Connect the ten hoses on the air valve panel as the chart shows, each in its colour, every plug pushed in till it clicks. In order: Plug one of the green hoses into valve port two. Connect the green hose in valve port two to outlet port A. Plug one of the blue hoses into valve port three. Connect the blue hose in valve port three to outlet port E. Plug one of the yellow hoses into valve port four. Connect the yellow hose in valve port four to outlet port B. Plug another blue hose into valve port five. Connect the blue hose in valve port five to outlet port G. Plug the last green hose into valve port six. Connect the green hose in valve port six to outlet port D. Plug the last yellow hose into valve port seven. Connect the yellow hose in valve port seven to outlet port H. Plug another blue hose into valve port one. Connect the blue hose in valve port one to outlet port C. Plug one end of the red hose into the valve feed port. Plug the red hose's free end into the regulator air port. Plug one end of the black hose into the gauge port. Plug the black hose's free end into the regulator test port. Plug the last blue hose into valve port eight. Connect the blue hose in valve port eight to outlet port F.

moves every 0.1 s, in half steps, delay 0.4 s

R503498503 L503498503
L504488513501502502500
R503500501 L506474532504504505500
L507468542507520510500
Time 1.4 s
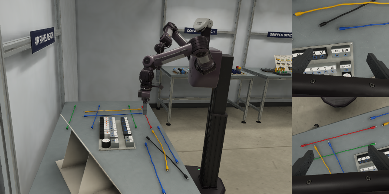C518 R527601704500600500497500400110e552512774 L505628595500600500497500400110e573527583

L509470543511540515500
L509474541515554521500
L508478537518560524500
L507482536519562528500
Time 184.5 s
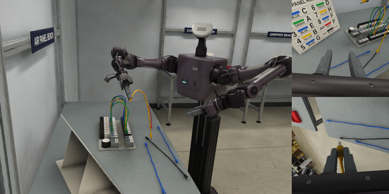C518 R484602570538575446496560580012e477568676 L552599516417547531535499594033e670544548

hold
R501500504
hold
hold
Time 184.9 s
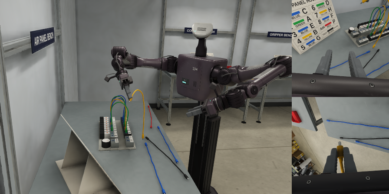C518 R484602569538575446496560580012e477568676 L552599516417547531535499594033e670544548

hold
hold
hold
hold
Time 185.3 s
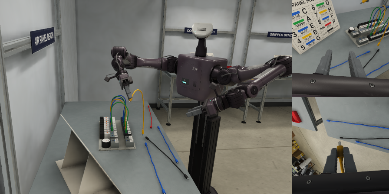C518 R484602569538575446496560580012e477568677 L552599516417547531535499594033e670544548

B500499497
B499498488
B499496474
B498493460
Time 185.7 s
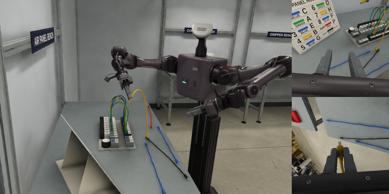C518 R484602569538575446496560580012e477568677 L552599516417547531535499594033e670544548

B497490449
B497488440
B496488433
B496488430
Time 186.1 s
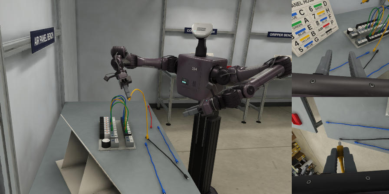C518 R479602577535575444500560580012e478568688 L545599520419547535540499592033e661544545

B496487429
B496487432
R503498503 B496489438
B497491446
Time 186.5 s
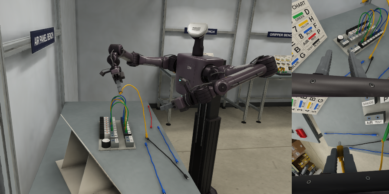C518 R464602608524575438516560579012e485568717 L517599539428547550557499582033e636544540

B498492457
B499494470
B499497484
hold
